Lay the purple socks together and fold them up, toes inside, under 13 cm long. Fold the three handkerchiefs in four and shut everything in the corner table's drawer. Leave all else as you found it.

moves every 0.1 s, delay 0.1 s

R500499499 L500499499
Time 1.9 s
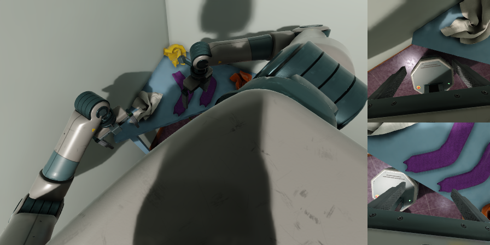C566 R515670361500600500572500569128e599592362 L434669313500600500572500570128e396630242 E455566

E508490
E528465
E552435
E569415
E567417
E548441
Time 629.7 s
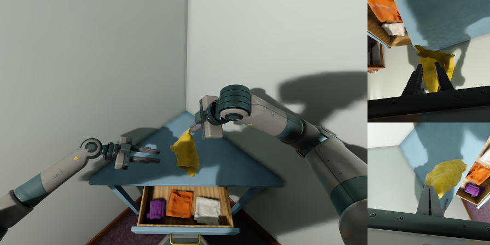C548 R508621353467586539504542409001e604604322 L473657344591541510489500599034e364624267 E500549

hold
hold
hold
hold
hold
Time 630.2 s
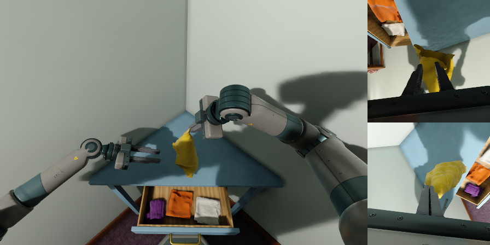C548 R508621353467586539504542409001e604604322 L473657344591541510489500599034e364624267 E500549

hold
hold
hold
hold
hold
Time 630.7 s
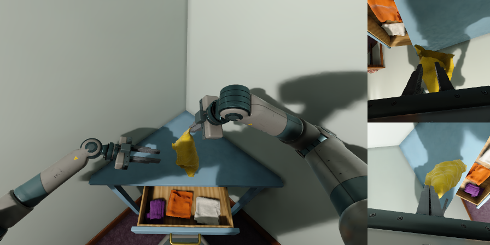C548 R508621353467586539504542409001e604604322 L473657344591541510489500599034e364624267 E500549

hold
hold
hold
hold
hold
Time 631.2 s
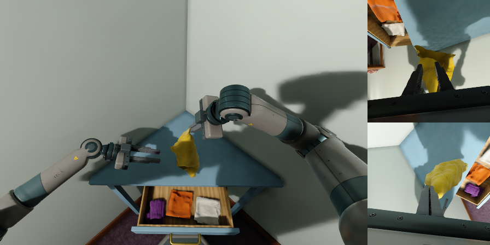C548 R508621353467586539504542409001e604604322 L473657344591541510489500599034e364624267 E500549

hold
L502499502500499500500
L503498506500498500503
L505497512500496501500
L507496518500495502500
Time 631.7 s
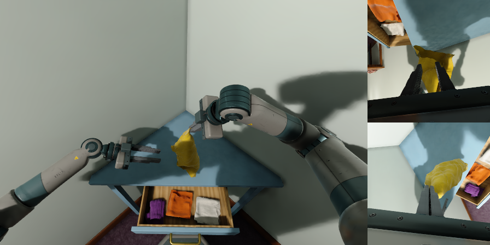C548 R508621353467586539504542409001e604604322 L474657346590541511488500599037e365624268 E500549

L508495522500494502500
L508495523500494502500
L506496519500494502500
L505496515500495501500
L503497509500497501500
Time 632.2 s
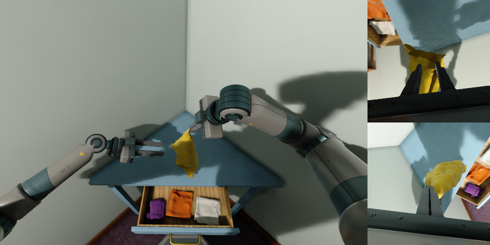C548 R508621353467586539504542409001e604604322 L476656354588543518480500598037e367624273 E500549

hold
hold
hold
hold
L501499499
hold
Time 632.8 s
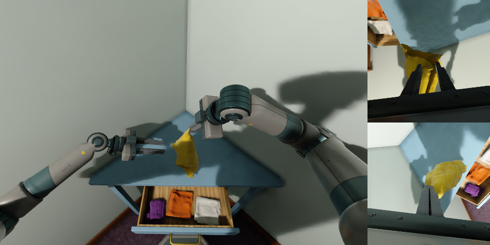C548 R508621353467586539504542409001e604604322 L477656355588544519479500598037e367624273 E500549

hold
hold
hold
hold
hold
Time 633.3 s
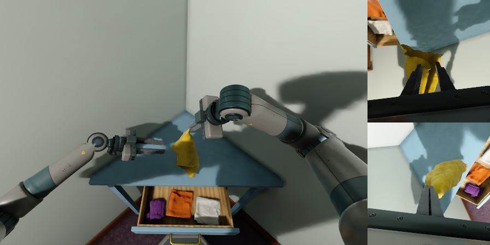C548 R508621353467586539504542409001e604604322 L477656355588544519479500598037e367624273 E500549

hold
hold
hold
hold
L503500499
L507501500
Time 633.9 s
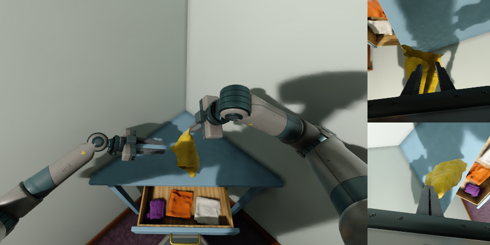C548 R508621353467586539504542409001e604604322 L477656355588544519479500598037e367624274 E500549

L513503501
L518505502500501500500
L522507502500502500500
L524508502500502500497
L525508502500502500500
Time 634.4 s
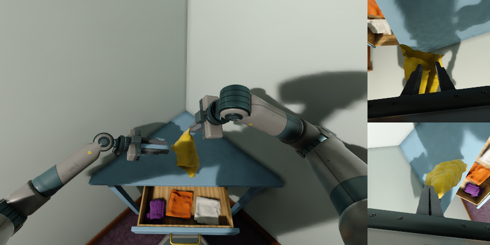C548 R508621353467586539504542409001e604604322 L484658356588543517481501598034e372627276 E500549

L523507502
L519506502
L514504501500501501500
L509502500
hold
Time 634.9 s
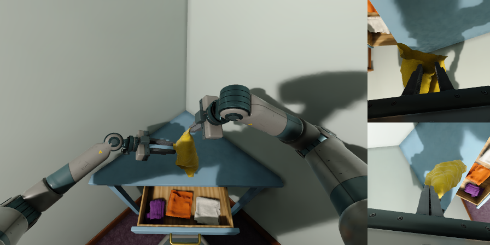C548 R508621353467586539504542409001e604604322 L490661357588544516482500598034e377630280 E500549

hold
hold
hold
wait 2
Re495507497
Re490516494
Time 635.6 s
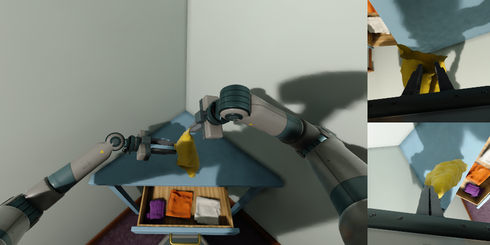C548 R508621353467586539504542409001e604604321 L490661357588544516482500598034e377630280 E500549

Re484524491
hold
hold
hold
hold
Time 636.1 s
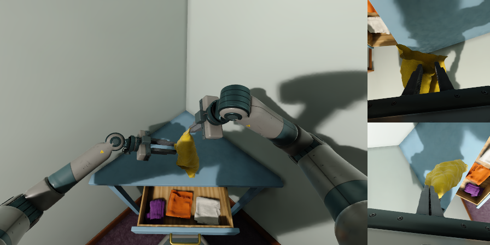C548 R508621353467586539504542409001e600610319 L490661357588544516482500598034e377630280 E500549

hold
hold
L494496498
L487493497500501500503
R500499499501498499500 L480490495
R500499498501496497500e505491505 L477488493500502500500
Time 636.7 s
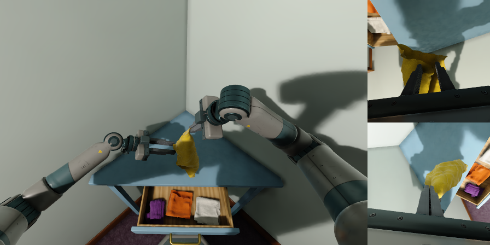C548 R508621353467586539504542409001e600610319 L487660356588544515483500599037e375629279 E500549

R500499498502492495500e510481509 L480488492500503499500
R501499498503488494500e515472511 L484490491501505500500
R501499498505484493500 L490493489500507500500
R502499498506482492500 L492493488500509500503
R501499497507480492500 L494494487500510500500
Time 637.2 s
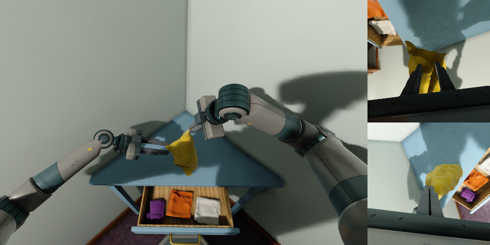C548 R508621352468587538521546414001e604602323 L481656353589544509489500599038e371625278 E500549

R501499496507480491500 L494494486500511500504
R500498496507481492500 L495495486500511500500
R500499497507483493500 L496495487500510500500
R501499498506487495500 L498496490500508500500
R501499498505490497500 L499497492500506500500
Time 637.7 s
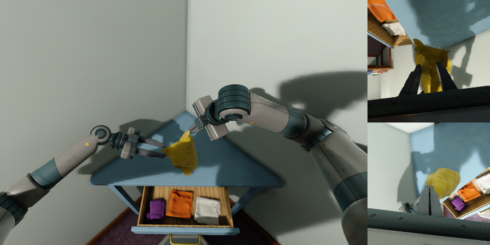C548 R508621352468587538546549426001e607598324 L479655348590544497503500600042e370624280 E500549

L500498495500504500500
hold
hold
hold
hold
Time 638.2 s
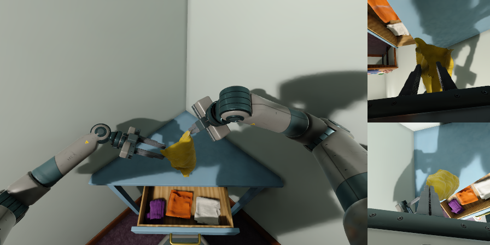C548 R508621351467586539550551430001e607597324 L479654347590544494506501600042e370623281 E500549

hold
hold
hold
hold
hold
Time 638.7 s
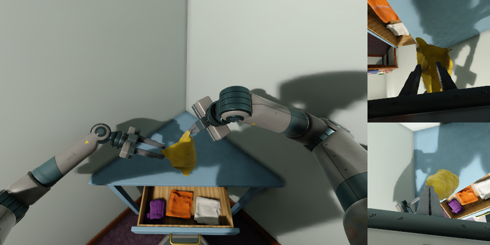C548 R508621351467586539550551430001e607597324 L479654347590544494506501600042e370623281 E500549

hold
hold
hold
hold
L501499499500500500494
L501499498
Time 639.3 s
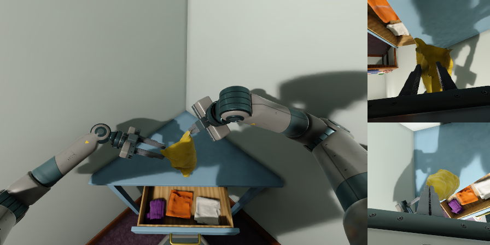C548 R508621351467586539550551430001e607597324 L479654347590544494506501600042e370623281 E500549

hold
hold
hold
hold
hold
hold
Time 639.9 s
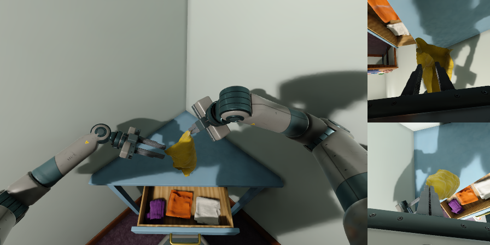C548 R508621351467586539550551430001e607597324 L479654347590544494506501600036e370624281 E500549

L500499498500500500485
L501499498
L501499497500500500487
L501499497
L501499496500500500494
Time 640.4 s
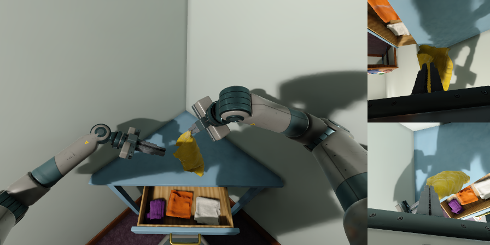C548 R508621351467586539550551430001e607597324 L479654347590544494506501600005e370624281 E500549

hold
L501499497
hold
hold
hold
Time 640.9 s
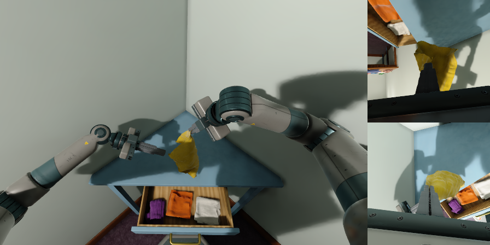C548 R508621351467586539550551430001e607597324 L479654346590544494506501600000e370624280 E500549

hold
hold
hold
hold
hold
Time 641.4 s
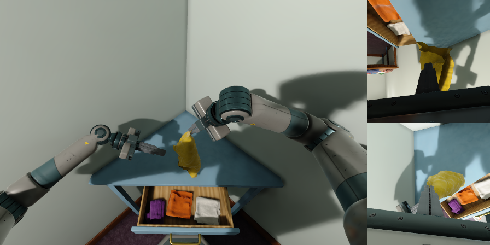C548 R508621351467586539550551430001e607597324 L479654346590544494506501600000e370624280 E500549

hold
hold
hold
hold
hold
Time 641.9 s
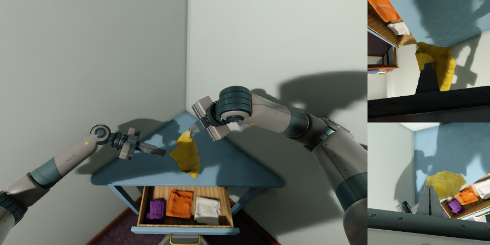C548 R508621351467586539550551430001e607597324 L479654346590544494506501600000e370624280 E500549

hold
hold
hold
hold
hold
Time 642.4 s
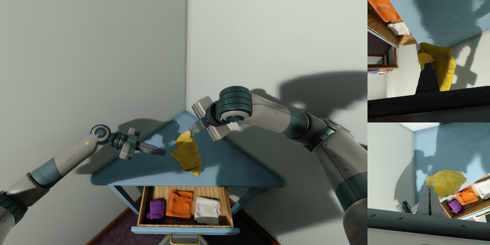C548 R508621351467586539550551430001e607597324 L479654346590544494506501600000e370624280 E500549

hold
hold
hold
hold
hold
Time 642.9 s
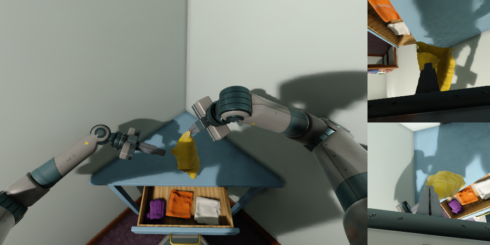C548 R508621351467586539550551430001e607597324 L479654346590544494506501600000e370624280 E500549

hold
hold
hold
hold
hold
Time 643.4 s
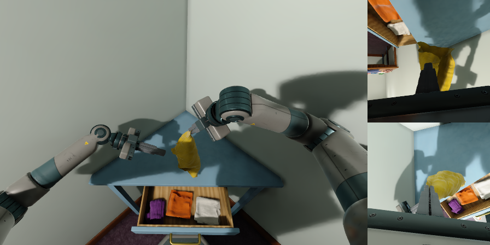C548 R508621351467586539550551430001e607597324 L479654346590544494506501600000e370624280 E500549

hold
hold
hold
hold
hold
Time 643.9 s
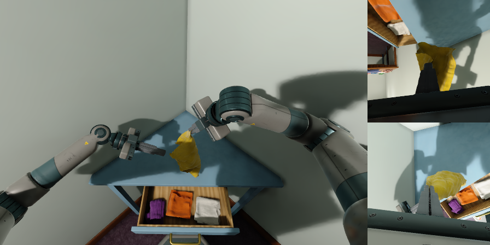C548 R508621351467586539550551430001e607597324 L479654346590544494506501600000e370624280 E500549

hold
hold
hold
hold
hold
